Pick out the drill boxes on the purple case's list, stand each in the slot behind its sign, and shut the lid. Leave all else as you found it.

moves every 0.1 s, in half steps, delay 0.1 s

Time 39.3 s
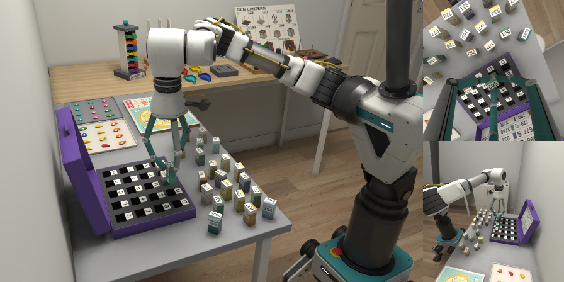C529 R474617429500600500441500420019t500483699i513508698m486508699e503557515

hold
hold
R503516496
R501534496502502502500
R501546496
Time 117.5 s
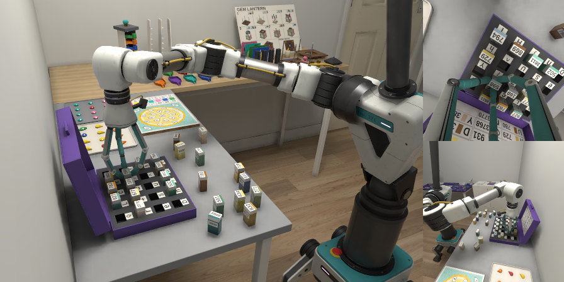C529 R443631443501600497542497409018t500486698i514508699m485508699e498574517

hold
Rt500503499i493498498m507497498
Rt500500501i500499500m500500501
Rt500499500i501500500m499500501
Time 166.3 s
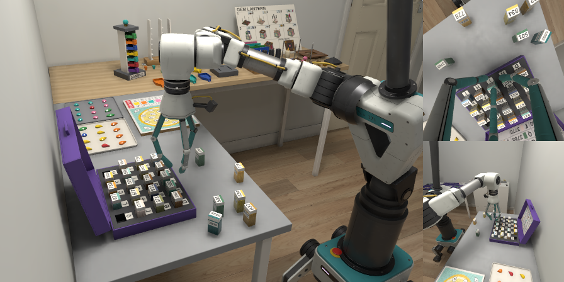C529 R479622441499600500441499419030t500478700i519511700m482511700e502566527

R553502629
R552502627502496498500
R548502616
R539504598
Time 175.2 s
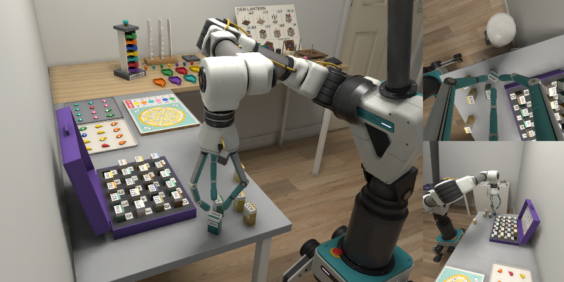C529 R502624403499600500410499543030t500479699i519511699m482511699e504554495

hold
hold
hold
R502520498
R502538498500498500500
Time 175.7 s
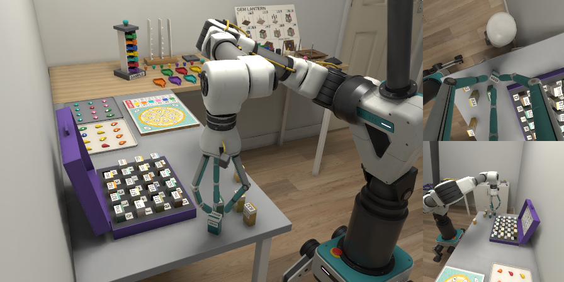C529 R503625403500600500411500545030t500479699i519511699m482511699e504555495

R502548498
R502538498t500502500i499500500m502499500
R504522499t500504500i497499500m504498500
R504510499m504498500
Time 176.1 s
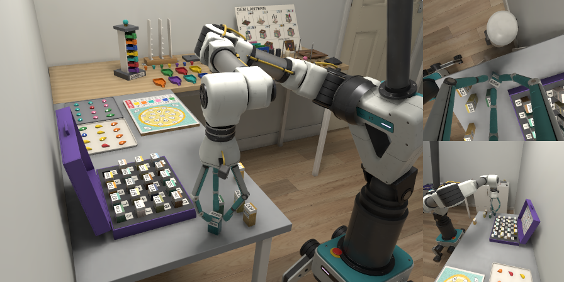C529 R503632403500600500410500544029t500479699i519511699m482511699e503558495

R502504500t500504500i497498500m504498500
R502500500t500503500i497498500
Rt500501500m503498499
R502496498t500504498i493496497m508495497
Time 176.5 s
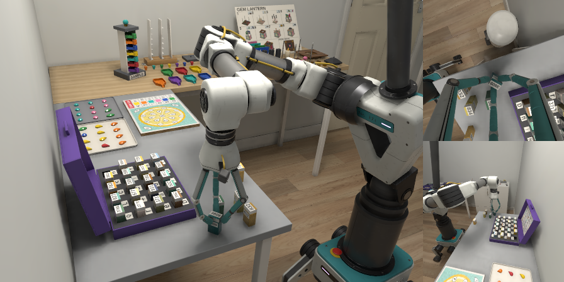C529 R503633403500600500410500544021t500484699i516509699m486508700e502559495

Rt500508497i487493496m513493495
Rt500508497i487494496
hold
hold
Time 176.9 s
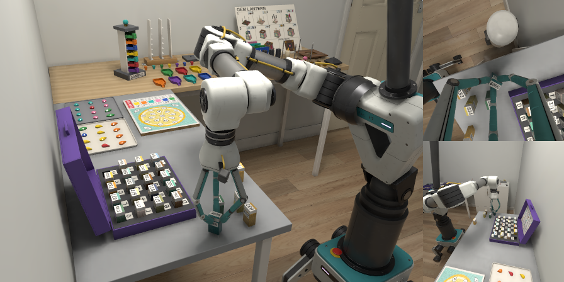C529 R503633403500600500410500544018t500486698i515508699m487507699e502559495

R502466500m513494495
R502436500500496500500
R495406505500480500500e513466505
R483402513500462500500
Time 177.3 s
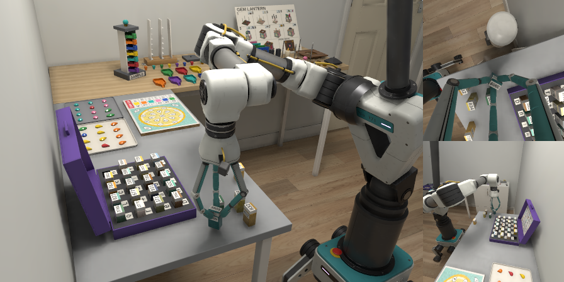C529 R503627403500600500410500543018t500486698i515508699m487507699e503558495

R460420526500442500500
R437450540502430500500
R421476549502424500500
R414490552500422500500e485532536
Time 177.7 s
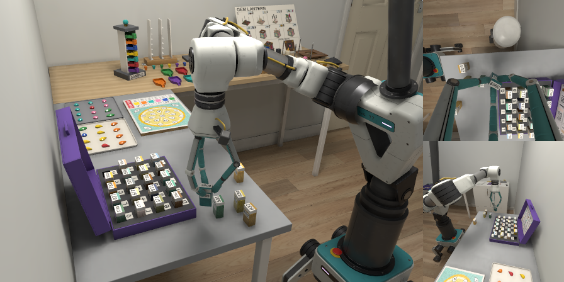C529 R495615407500600500401500512018t500486698i515508699m487507699e504554498

R415496554500420500500e486530536
R413496556500420502500
R415498556500420502500
R413498554500420502500
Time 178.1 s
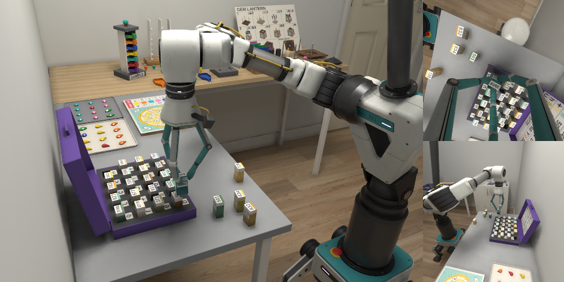C529 R481615416500600500406500467018t500486698i515508699m487507699e502559504

R413498554502420500500
R413500554502420500500
R413498554502420502500e494520511
R415498554500420502500e495520513
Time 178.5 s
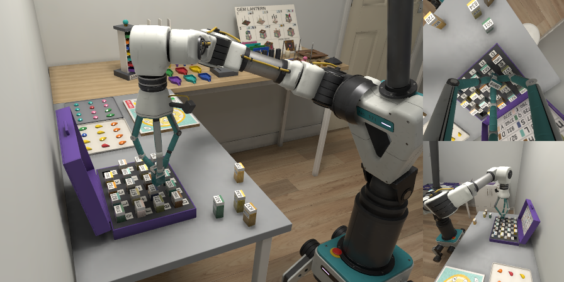C529 R466615426501600500430500428018t500486698i515508699m487507699e500564508

R415498554500420502500e496514507
R415498554500420500500t500506498i487495495m513495495
R413498556500420500500
R413498554500420502500
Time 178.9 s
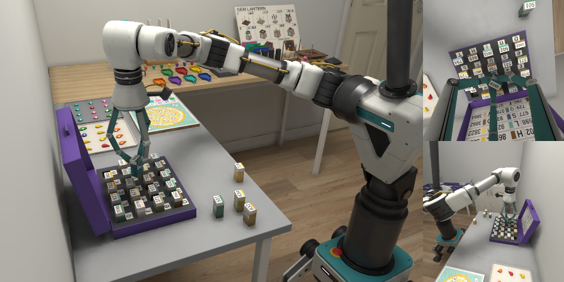C529 R451615435501600500469500405018t500486698i515508699m487507699e500566510

R415498554500420502500
R415498554500420502500
R420498551502424502500e499502463
R427500546502430502500
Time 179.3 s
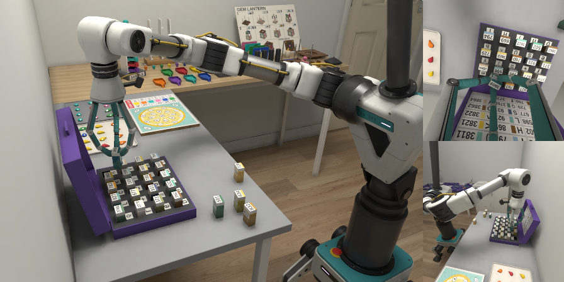C529 R436615444501600499514499401018t500486698i515508698m487507699e499568508

R452504533502452502500
R476508518
R495510505500490502500
hold
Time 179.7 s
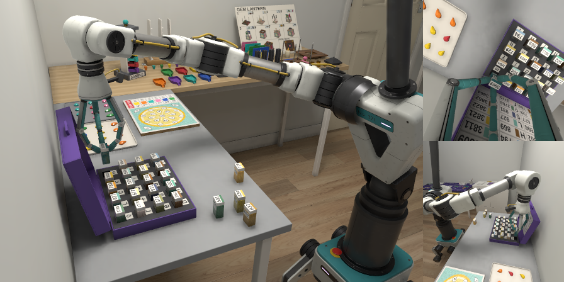C529 R428616450501600500539500408018t500486698i515508698m487507699e499568504

hold
hold
R502516498498498500500
R500534498494498499500t500505499m514496496
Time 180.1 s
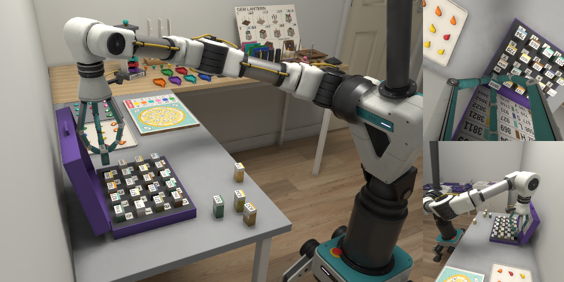C529 R427617450500600500540500408018t500486698i515508698m487507699e499569505

R500548500
R502546500
R504540501
R504536499
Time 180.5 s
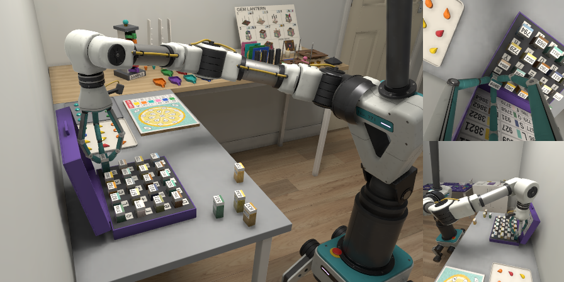C529 R427625449501600497541497409018t500486698i515508698m487507699e498573507

R504534499
R504530499
R504518501
hold
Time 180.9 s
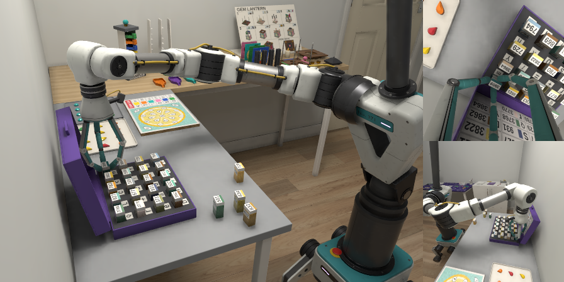C529 R427631449501600497541497409018t500486698i515508698m487507699e497576509

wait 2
Rt500503499i493498498m507497498
Rt500499500i499500500m500500501
Ri501500500m499500500
Rt500498500i501501500m499501500
Rt500498500i502501500m499501499
Rt500497500m498502500
